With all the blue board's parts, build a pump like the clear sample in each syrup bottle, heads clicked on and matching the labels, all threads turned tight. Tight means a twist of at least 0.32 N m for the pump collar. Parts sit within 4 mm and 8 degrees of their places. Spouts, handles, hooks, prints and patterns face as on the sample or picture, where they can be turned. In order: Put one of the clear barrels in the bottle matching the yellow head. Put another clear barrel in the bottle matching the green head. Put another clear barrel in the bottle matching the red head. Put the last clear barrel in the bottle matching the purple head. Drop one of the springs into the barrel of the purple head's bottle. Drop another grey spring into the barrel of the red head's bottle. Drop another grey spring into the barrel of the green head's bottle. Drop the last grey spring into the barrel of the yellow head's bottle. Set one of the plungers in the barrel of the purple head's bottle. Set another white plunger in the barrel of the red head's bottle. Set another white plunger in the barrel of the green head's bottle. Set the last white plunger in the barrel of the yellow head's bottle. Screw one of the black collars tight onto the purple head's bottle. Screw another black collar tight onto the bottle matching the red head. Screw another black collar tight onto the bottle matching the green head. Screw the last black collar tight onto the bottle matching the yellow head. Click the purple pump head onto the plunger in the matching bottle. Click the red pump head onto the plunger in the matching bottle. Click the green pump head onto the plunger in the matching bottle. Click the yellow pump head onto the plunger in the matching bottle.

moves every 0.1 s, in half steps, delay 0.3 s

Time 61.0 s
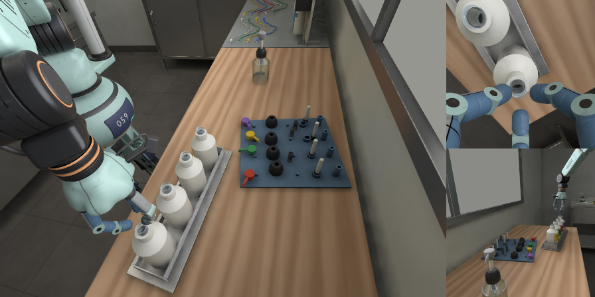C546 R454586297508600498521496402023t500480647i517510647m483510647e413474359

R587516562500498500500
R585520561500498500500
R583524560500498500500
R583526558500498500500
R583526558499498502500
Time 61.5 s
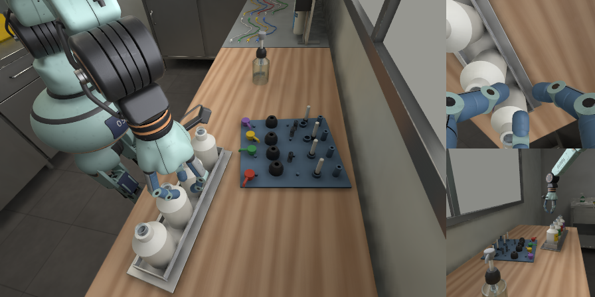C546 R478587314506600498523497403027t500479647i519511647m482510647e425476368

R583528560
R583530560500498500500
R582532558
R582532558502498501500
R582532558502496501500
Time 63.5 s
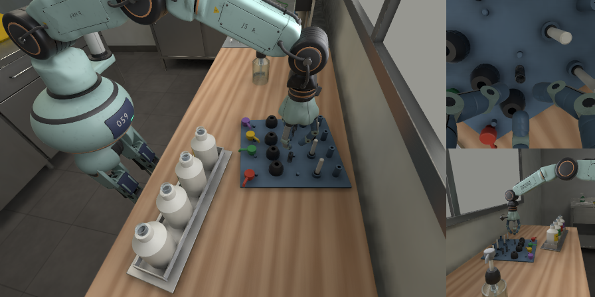C546 R542612359502600499528498404027t500479647i519511647m482511647e462521386

R500546500
R500532500t500505500i495497500m505497500
R500516500t500505500i494497499m505497499
Rt500505500i495497500m505497500
Rt500505500i495497500m505497500
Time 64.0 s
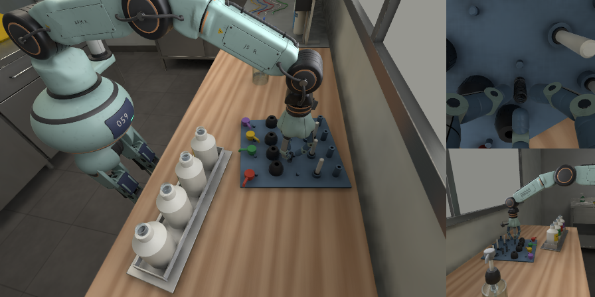C546 R542624359502600498528498404018t500483647i515509647m486508647e463529385

R500500500t500501499i498498499m502499499
Rt500504497i494496495m506497496
Rt500508496i490493493m509494494
Rt500510495i488493492m511494493
Rt500509496i489493494m510494494
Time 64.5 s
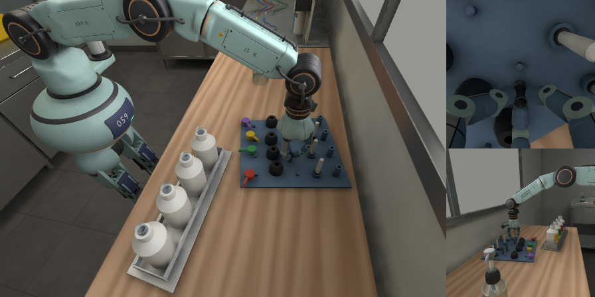C546 R542625359502600498528498404011t500486647i512507647m489506647e463530385

R500496500t500508496i490494494
R498478499i491494495m508496495
R493458495t500507497i492494496m507496496
R475442487t500506497
R455434478502500501500i493495496
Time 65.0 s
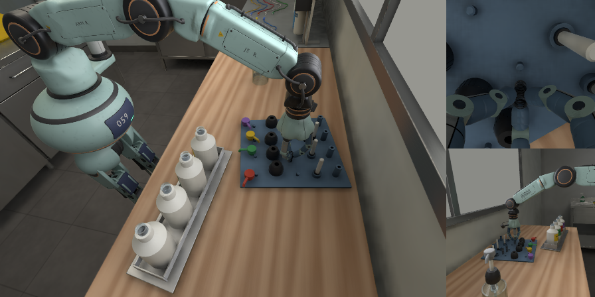C546 R542624359502600498528498404009t500487646i511507646m490506646e463530385

R435436467m506497497
R420444457
R412448455502500501500
R409454456
R406460453
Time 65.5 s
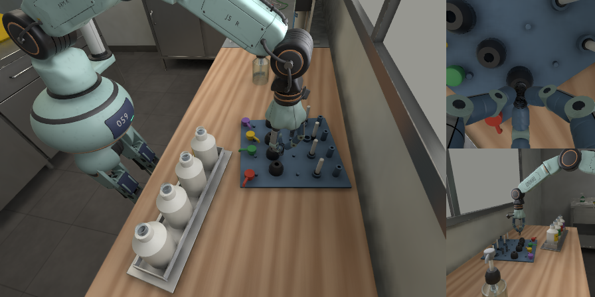C546 R528607352503600499528498404010t500486646i511507647m490506646e455504382

R405464450502500501500t500505498
R407466451
R406468453m505497497
R404470452t500506497
R403470450
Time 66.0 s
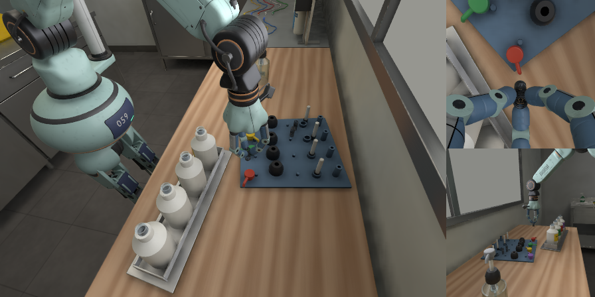C546 R502596339504600500528499404010t500486647i511507646m490506646e439484377

R405472450502500501500
R406474453
R405476450
R408476453
R428482463
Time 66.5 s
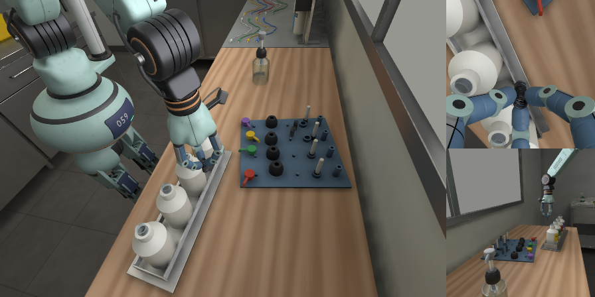C546 R476588326504600501529500404010t500487646i511507646m490506646e424472373

R452490475501500503500
R477496488
hold
R500500500
hold
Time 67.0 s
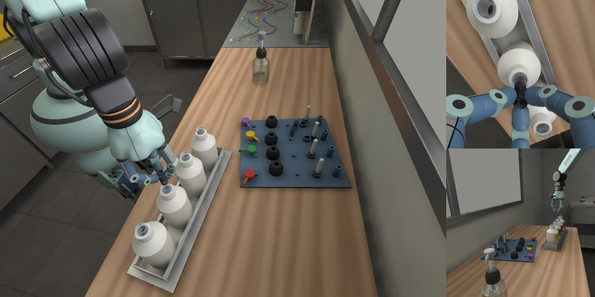C546 R460584318504600501529500404010t500487646i511507646m489506646e416468371

hold
R501508498501500498500
R503516499501500496500i494494496
R502518501
R500518500
R500520500
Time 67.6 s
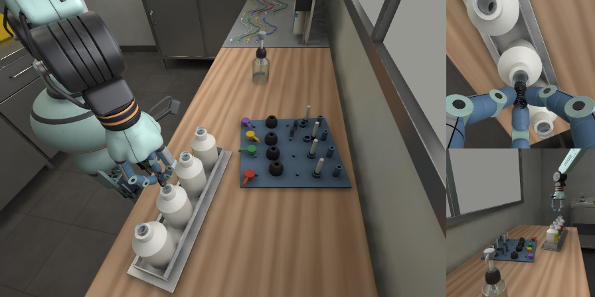C546 R460586317504600502529501404010t500487646i511507646m490506646e416469370

R500522500
R500522500
R500520500
R500512500
hold
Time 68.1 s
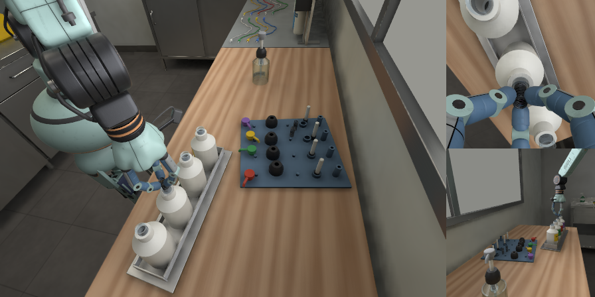C546 R460591317505600502529501404010t500486646i511507646m490506646e417470368

hold
Rt500504498i495496497m504498498
R500498500t500501499i498499499m501499499
R500496500t500499500i501501500m499501500
R500492500t500497500i503502500m497502500
R502480501t500496500i504502500m496502500
R507466505t500499500i501500500m499500500
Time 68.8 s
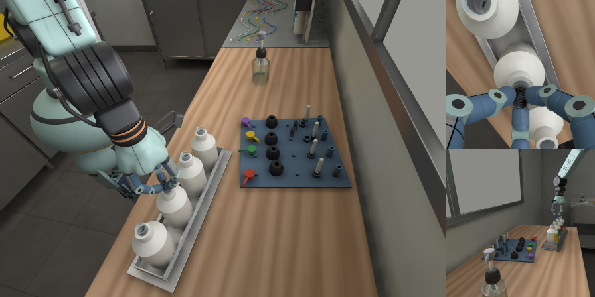C546 R460593317505600502529500404011t500486646i512507647m489506646e418472367

R523462519t500496500i505502500m495503500
R543468534i504502500
R565484550
R578498561t500498500m498502501
R583510565500502500500m499501501
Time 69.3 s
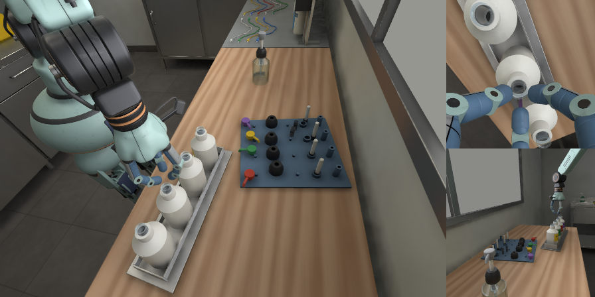C546 R465585321505600502529500404022t500480646i517509646m484509646e417468372

R582516564
R583520565500500500500
R582522564
R580526564500500500500
R582528564
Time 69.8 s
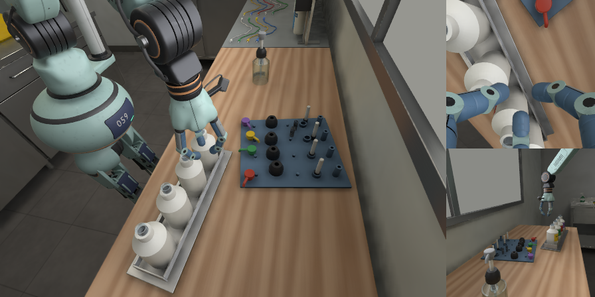C546 R485587337504600502528500404027t500479646i518511647m482511647e426471377

R580528562
R580528562498502499500
R578530563
R578532563
R580532564
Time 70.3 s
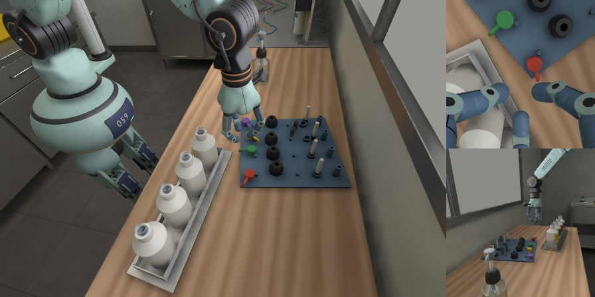C546 R509595356503600501527500404027t500479646i518511647m482511647e442483385

R582532562
R580534562
R580536562
R578536561500502500500
R573534557
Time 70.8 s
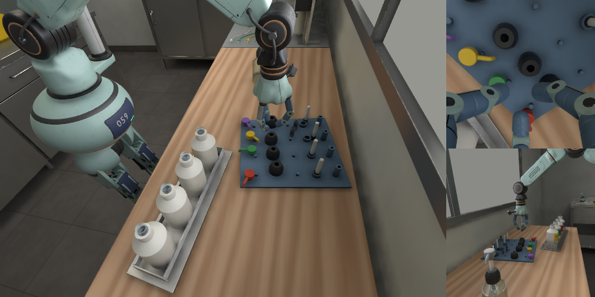C546 R529603371503600501527500404027t500479646i518511647m482511647e453495391

R558526546
R538516530
R518508515
hold
hold
